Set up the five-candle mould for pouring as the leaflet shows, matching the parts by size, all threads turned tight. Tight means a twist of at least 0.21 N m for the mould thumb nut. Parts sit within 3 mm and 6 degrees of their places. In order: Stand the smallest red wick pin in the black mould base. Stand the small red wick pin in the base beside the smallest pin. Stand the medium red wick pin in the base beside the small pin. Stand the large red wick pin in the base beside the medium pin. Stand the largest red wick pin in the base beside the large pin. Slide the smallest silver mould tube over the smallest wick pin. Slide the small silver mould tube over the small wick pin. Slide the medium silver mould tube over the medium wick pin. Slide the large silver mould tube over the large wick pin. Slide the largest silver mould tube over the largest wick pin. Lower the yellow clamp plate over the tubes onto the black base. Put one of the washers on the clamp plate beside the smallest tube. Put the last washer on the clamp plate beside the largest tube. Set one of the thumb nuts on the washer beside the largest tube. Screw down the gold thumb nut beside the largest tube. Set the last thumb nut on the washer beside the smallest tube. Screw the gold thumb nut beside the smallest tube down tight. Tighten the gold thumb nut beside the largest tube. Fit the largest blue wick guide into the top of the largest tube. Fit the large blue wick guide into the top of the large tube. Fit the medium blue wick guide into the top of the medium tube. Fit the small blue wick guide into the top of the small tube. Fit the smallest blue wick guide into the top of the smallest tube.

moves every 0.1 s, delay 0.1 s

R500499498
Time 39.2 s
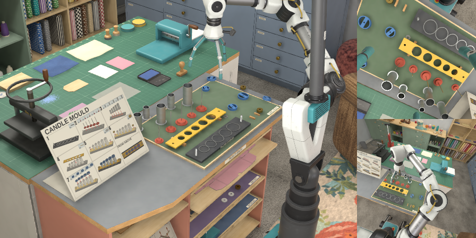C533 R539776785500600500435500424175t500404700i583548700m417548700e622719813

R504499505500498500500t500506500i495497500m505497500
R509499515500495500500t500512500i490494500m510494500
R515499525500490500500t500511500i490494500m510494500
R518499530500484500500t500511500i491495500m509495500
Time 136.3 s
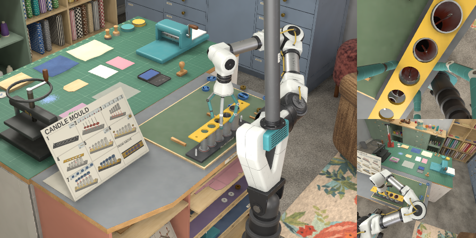C533 R549818741500600499578499437068t500456699i532521699m467521699e622745791

R501500499
R500502499
R500505499
R500506498
R500506498
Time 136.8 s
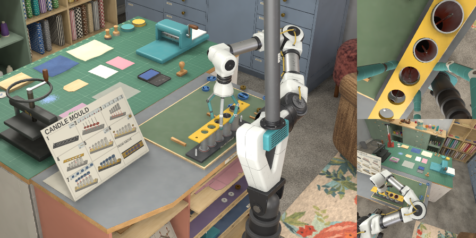C533 R549820741500600500578499437068t500456699i532521699m467521699e622745791

R500504499
R500505499
R500505499
R500505499
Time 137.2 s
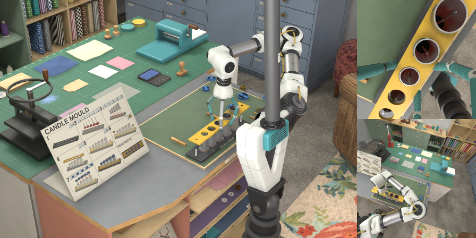C533 R549822742500600500578499437068t500456699i532521699m467521699e622746791

R500504499
R500505499
R500506498
hold
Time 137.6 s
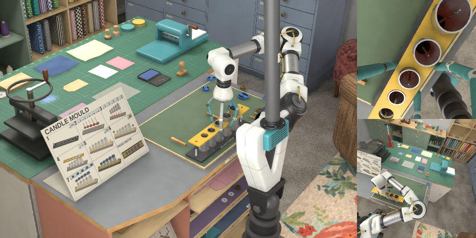C533 R549825742500600499578499437068t500456699i532521699m467521699e622747792

R500501498
hold
hold
R500503498
R500508498
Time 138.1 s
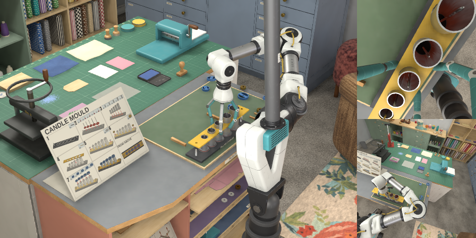C533 R549826742500600500578499437068t500456699i532521699m467521699e621748792

R500513498e502504501
R500514498
R500514498501501500500
R500513498
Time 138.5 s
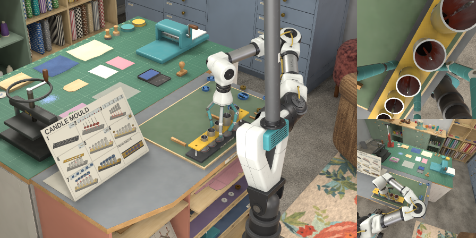C533 R549830742501600500578499437068t500456699i532521699m467521699e620749792

R500512499
R500511499500500501500
R500510499
R500509498
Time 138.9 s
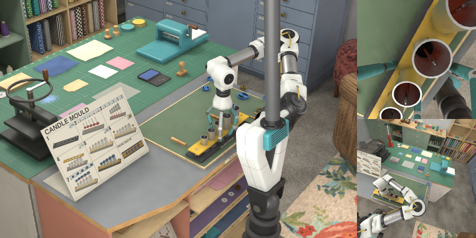C533 R549835742501600500577500437068t500456699i532521699m467521699e619750793

hold
hold
hold
hold
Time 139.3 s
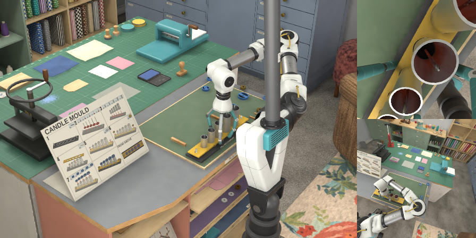C533 R549838741500600500578500437068t500456699i532521699m467521699e619752793

R500499499i498496499
Rt500502500i503499500m498499500
Rt500495500i510503500m491503500
Rt500491500i514505500m487506500
Rt500492500i512505500m488505500
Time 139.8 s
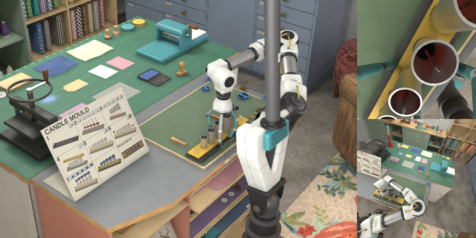C533 R549838742500600500578500437079t500452699i538523699m462523699e619752794

Ri506503500m494503500
Rt500499500
hold
R500498498
R500494498
R500483498
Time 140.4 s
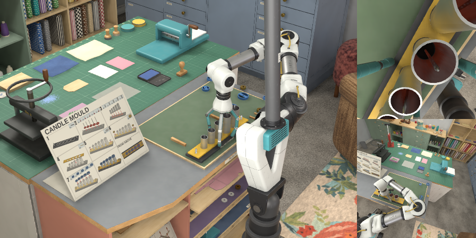C533 R549838741500600500577500437095t500446699i547527699m453527700e619752793

R500470499
R500456499e510485493
R500447499e510482492
R500442498e511481492
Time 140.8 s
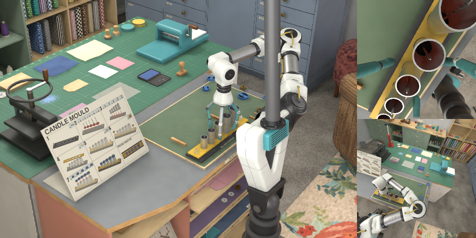C533 R549827742500600500577500437095t500446699i547527699m453527700e621749792

R500443498e509482492
R500449498
R500459498
R500474498
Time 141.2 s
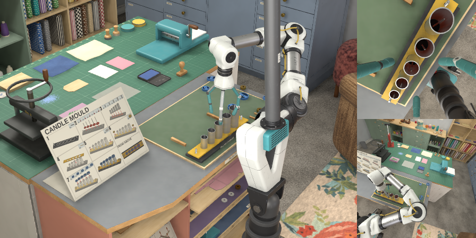C533 R549809741499600500577500437095t500446699i547527699m453527700e623742790

hold
hold
hold
R502494511t500503500i497499500m502498500
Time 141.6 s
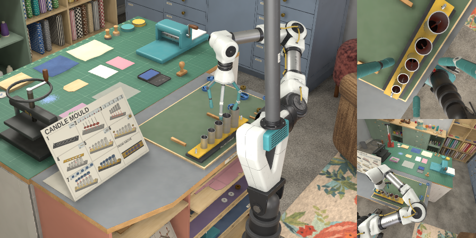C533 R549804742500600500578500437095t500446699i547527699m453527700e623739789

R505489525t500509500i493496500m507496500
R508492542t500512500i490494500m510494500
R510500553t500512500i490494500m510494500
R511509560t500512500i490494500m510494500e534528501
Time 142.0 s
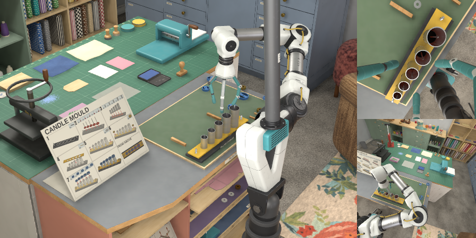C533 R551802751499600500578500437075t500457699i538522699m462522700e628743789

R511512563t500512500i490494500m511494500e532525499
R511514563t500505500i495497500m505497500
R511517561t500504499i494496499m506497499
R510526555t500502500i498499500m502499500
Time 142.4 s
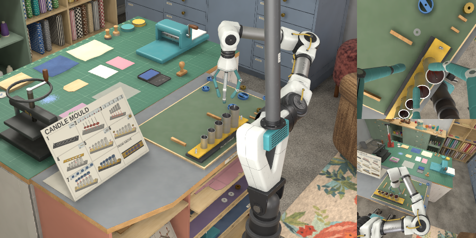C533 R555806773500600499578500437051t500469699i528516699m472516700e639751789

R509536548t500501500
R506548535t500505499i494497499m506496499
R504555523t500501500i498499500m502499500
R502553511t500502500i497498499m503498499
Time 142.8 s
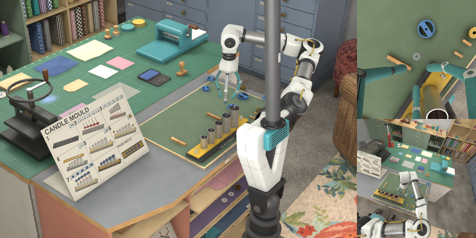C533 R558820790500600499578499437040t500474698i523513699m477513699e645759789

R501544503501500500500t500499501i501501501m498501501e504511499
R500526499
R500512498
R500502498
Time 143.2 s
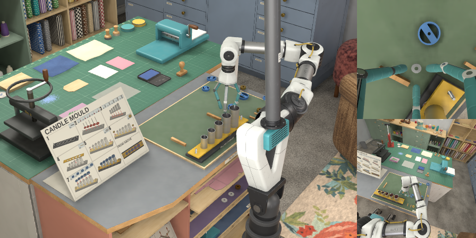C533 R558834792500600499578499437042t500473699i524514699m476514700e646764789

hold
hold
R500508498t500503500i498498500m503499500
R500516499t500505500i496497500m505497500
R500521499t500505500i496497500
